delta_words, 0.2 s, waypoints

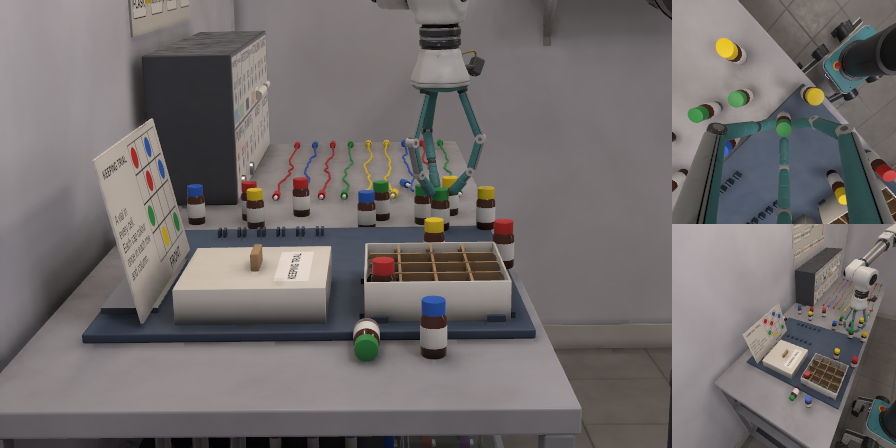R 146 324 1465, 0 100 0, 23 0 -97, 27, tips 0 -20 199, 17 9 200, -17 10 199. Base. Camera 403, -1 25 97, 100 2 0

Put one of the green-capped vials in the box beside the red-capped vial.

R down 6 tipaway 0 close 8t500504500i495498500m504498500
